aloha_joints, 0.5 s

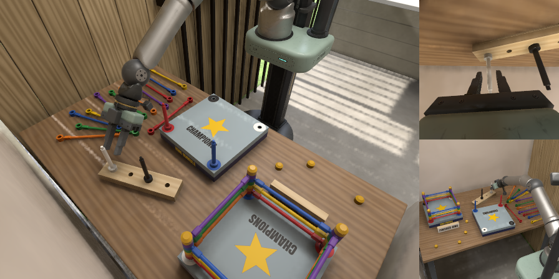R joints 9 66 14 57 7 15 -26, 879 0 98, 69 15 -71, -21 98 0, 32. Torso joints 505. Base. Camera 1035 531 654, -49 -46 -74, -67 74 -2
[0.156, 1.158, 0.237, 0.990, 0.118, 0.256, -0.460, 0.29, 0.505, 0.000, 0.000, 0.000]

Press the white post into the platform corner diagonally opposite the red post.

[0.124, 1.260, 0.217, 0.830, 0.115, 0.311, -0.446, 0.29, 0.505, 0.000, 0.000, 0.000]
